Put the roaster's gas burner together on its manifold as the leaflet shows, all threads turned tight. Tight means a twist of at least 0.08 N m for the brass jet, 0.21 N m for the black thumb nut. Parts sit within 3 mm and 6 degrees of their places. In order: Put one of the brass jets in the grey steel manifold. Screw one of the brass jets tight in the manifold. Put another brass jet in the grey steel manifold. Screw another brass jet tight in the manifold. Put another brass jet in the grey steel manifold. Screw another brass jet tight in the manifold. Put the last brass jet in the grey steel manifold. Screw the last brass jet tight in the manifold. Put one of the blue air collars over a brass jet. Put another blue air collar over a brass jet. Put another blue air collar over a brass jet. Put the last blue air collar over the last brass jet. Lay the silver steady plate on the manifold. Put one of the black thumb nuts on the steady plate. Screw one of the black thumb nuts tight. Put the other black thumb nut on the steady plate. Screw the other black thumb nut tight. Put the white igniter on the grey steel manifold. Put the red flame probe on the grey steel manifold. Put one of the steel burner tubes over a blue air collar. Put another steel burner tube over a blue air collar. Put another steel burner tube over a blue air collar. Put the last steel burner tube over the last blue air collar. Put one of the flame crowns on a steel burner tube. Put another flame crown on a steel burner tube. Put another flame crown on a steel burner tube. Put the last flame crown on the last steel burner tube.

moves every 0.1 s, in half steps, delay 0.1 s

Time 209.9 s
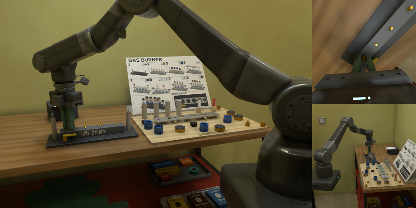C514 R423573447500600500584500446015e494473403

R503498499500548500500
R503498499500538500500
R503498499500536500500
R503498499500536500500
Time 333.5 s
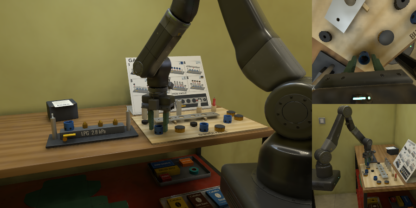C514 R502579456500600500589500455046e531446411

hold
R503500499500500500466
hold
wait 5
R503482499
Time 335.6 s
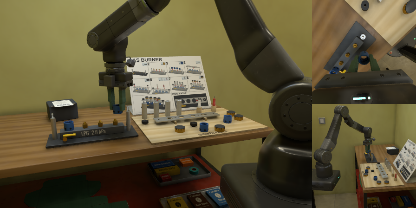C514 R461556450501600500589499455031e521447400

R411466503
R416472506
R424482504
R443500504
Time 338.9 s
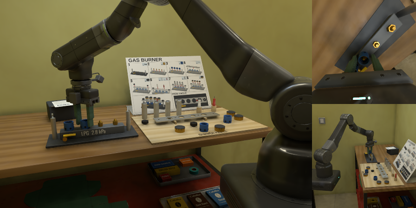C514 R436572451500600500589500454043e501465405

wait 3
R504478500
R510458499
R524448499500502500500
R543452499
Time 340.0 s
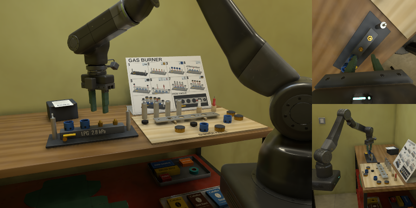C514 R452559451500600500587500451043e513453403

R606498501500508500500
R603498502501506498503
R605498503499506497500
R605500503498508499500
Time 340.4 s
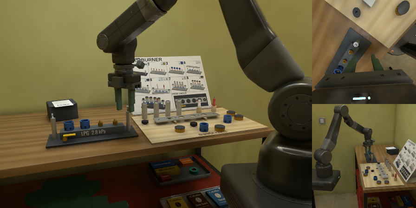C514 R475559452500600500584500447043e527444401

R605500503500508500500
R605498503501506498500
R605498503501506498500
R604500504500508500500
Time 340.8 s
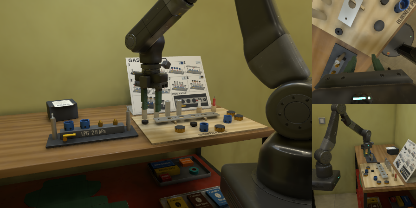C514 R498559453500600500581500442046e539438400

R604502507500508500500
R605502510501506498500
R605502514501506498500
R601504519500508500500
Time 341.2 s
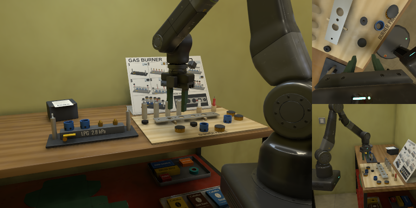C514 R521560455499600500578501438046e550434399

R594510524498508499500
R583520526499506497500
R563530524501504498500
R544538516
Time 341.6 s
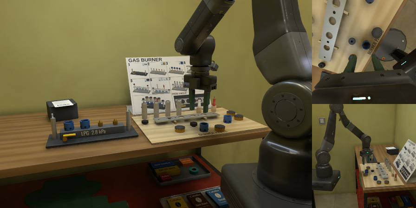C514 R540563460499600500575500434046e557433402

R523536508501502498500
R508530503
R502516501
hold
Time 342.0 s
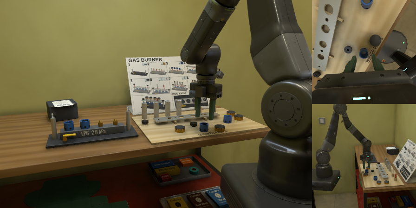C514 R545570462500600500574500433046e556436409

hold
hold
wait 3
R501512498
R501524498
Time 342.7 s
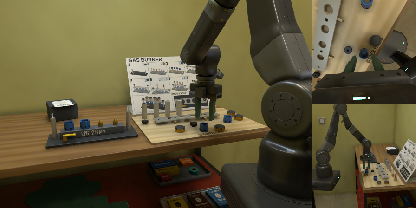C514 R545571462500600500574500433046e556436410

R498532499
R498532499
R501526498
R501518498
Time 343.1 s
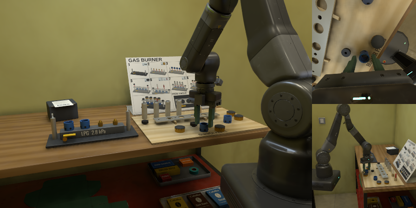C514 R544578462500600500574500433046e552439415

R501508498
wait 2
R501498498500500500460
R501498498500500500460
R500500500500500500460
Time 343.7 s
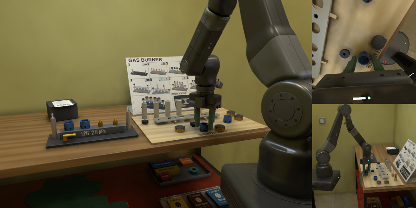C514 R545579462500600500574500433046e551440417

hold
hold
R501498498500500500469
hold
hold
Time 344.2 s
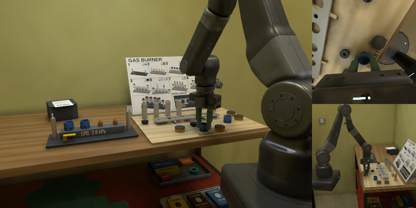C514 R544579462500600500574500433031e551440417

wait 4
R501482498
R499464497
R487458494
R470462491
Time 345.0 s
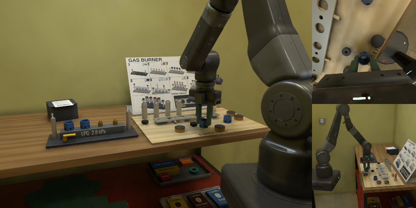C514 R544575462500600500574500433031e553438414

R445462486
R425460481
R411460476
R405464478
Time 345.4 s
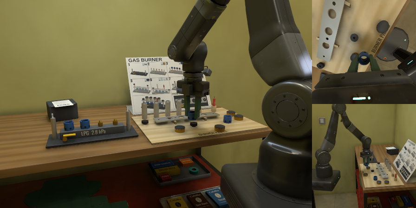C514 R530566458501600500574500433031e552435405

R402466483
R402470487
R400472489
R400474493
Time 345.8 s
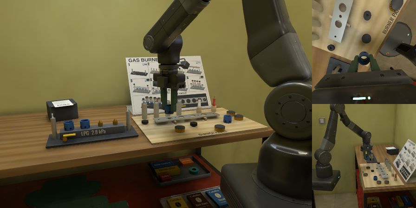C514 R508559455501600500574499433031e546435400

R401474496
R400476498
R400476501
R400478501
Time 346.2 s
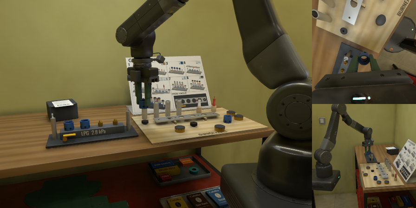C514 R486554454501600500574499433031e537439400

R400478501
R401480503
R405486504
R413494502
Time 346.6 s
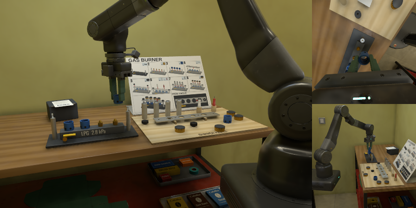C514 R463549455501600500574499433031e526445401

R432508499
R452518500
R474524500
R490524501
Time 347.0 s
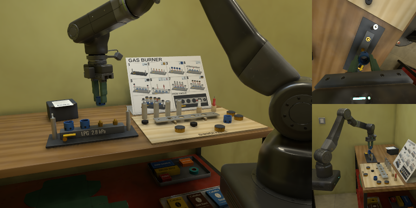C514 R449552455501600500574499433031e515452403

R500514500
hold
hold
R501498498
hold
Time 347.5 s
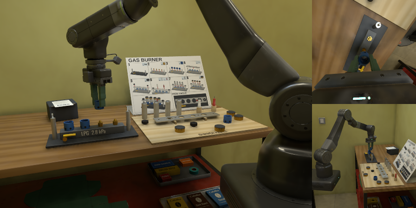C514 R449555455500600500574500433031e513454404

hold
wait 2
R503518499
R503536499
R501546498
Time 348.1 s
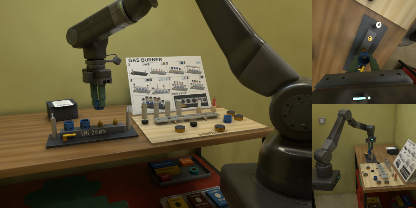C514 R449558455501600500574499433031e512455405

R501542498
R503534499
R503524499
R501520498
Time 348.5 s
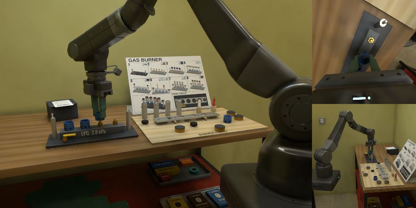C514 R449566455501600500574499433031e510458406

R501520498
R501518498502498501500
R503512499
R504506498
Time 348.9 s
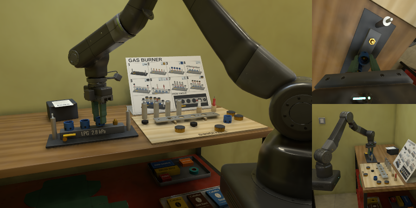C514 R448571455500600500574500433031e508460407

hold
hold
R501500498500500500512
hold
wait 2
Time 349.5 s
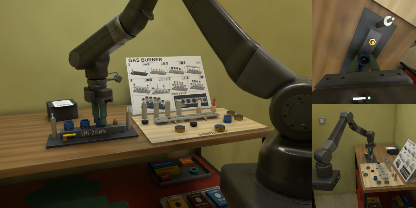C514 R449572455500600500575500433031e508460407

hold
hold
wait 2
R503476499
R506454502
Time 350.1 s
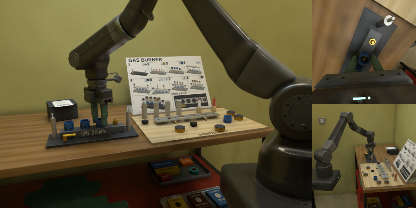C514 R449572455500600500575500433043e508460407

R517438504
R528434508
R544442513
R559458519
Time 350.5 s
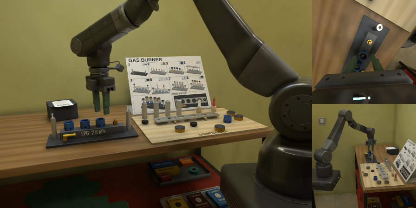C514 R452560456500600501575501433043e514454405

R577478525
R592492530
R599500534
R599504534500502500503
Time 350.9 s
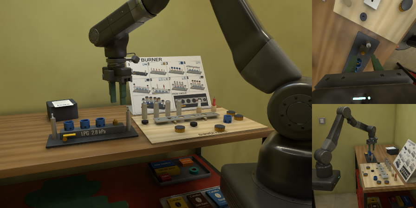C514 R468554462500600500575500433043e524447406

R600506533
R601504531
R601504531
R601506531
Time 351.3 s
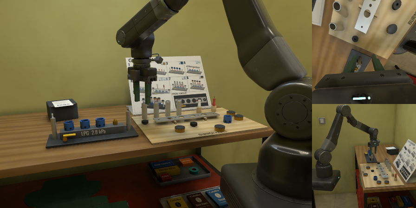C514 R492556470499600500574501433046e537442409

R600506528
R602506527
R603504525
R604506523
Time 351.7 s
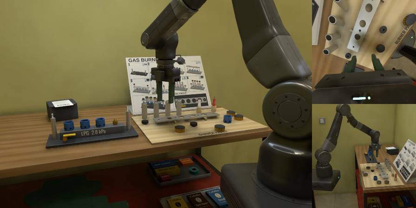C514 R511557476499600500574501433046e544440412

R603506520
R604506519
R604506516
R605508514
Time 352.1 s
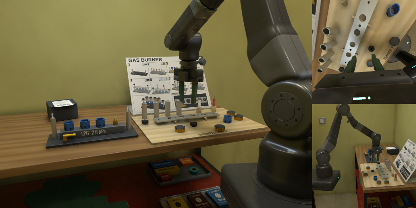C514 R534559481499600500574501433046e553439414

R604508512
R602508511
R596512509
R588520506
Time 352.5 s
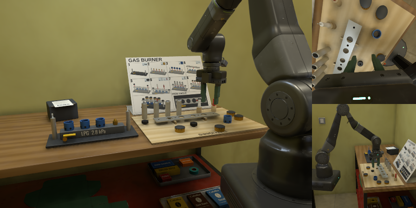C514 R557561484499600500574501433046e562438417

R572528506498500499500
R554534504
R529534502
R513528499
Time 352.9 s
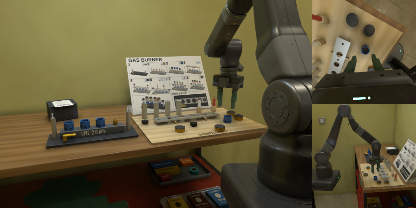C514 R573567486499600499574500433046e568441423

R504514498
R501504498
hold
hold
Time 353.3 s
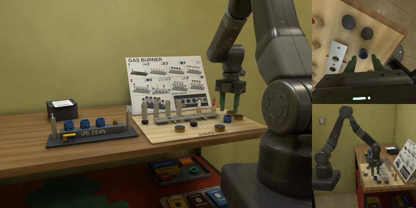C514 R575571486500600499574500433046e568442426

hold
hold
R497498498
hold
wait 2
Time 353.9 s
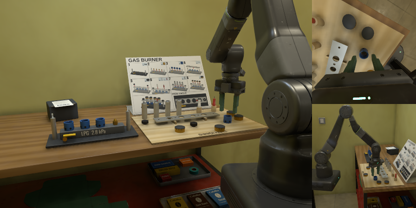C514 R574571486500600499574500433046e568442426

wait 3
R501518498
R501538498
R500540500
R501530498
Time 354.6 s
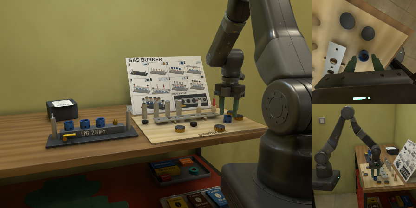C514 R574576486500600499574500433046e567444429

R499516497
hold
hold
R501498498503500499460
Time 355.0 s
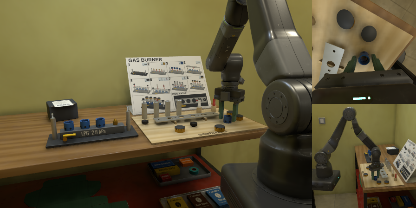C514 R574580486500600499574500433046e567446432

R501498498503500499460
R501498498500500500460
R501500498500500500462
R501500498
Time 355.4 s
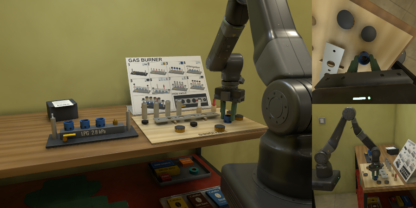C514 R574579486500600500574500433032e567446432

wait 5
R499482497
R497464498
R483460494
R464464489
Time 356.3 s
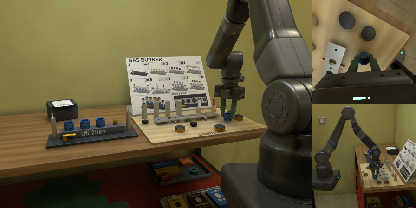C514 R574576486500600500574500433032e567444429

R437468484
R414470479
R400472474
R396474474499500502500
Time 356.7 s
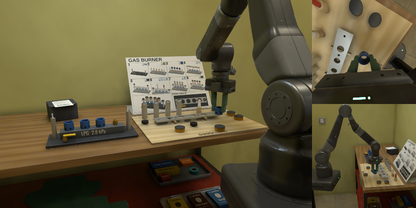C514 R561569483500600500574500433032e562440422

R396476474
R397474475
R396474474
R396476474
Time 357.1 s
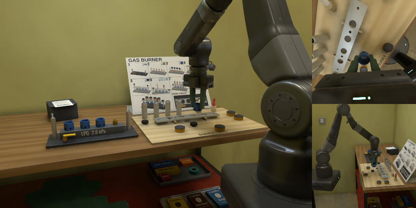C514 R535563477500600500574500433032e552438413

R396476474
R396476474
R396476474
R396474474
